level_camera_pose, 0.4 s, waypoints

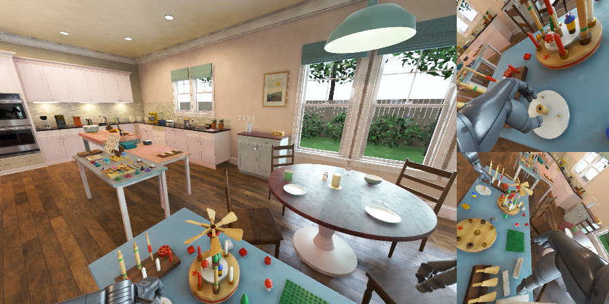R 413 344 184, 0 100 0, -47 0 88, 96, tips 15 -12 123, 21 106 124, 4 106 125, -13 107 122, -28 104 102. L -273 703 413, 0 100 0, -14 0 -99, 38, tips 15 -20 124, 23 -73 125, 7 -74 125, -10 -40 66, -21 -39 60. Base. Head 7 16. Camera 771, 0 28 96, 100 0 0
R603586296500600500453500588096t500500500i500500500m500500500r500500500l500500500 L432676353500600500486500401038t500500500i500500500m500500500r500500500l500500500 B500500500 E500500

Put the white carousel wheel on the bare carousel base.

L431677353
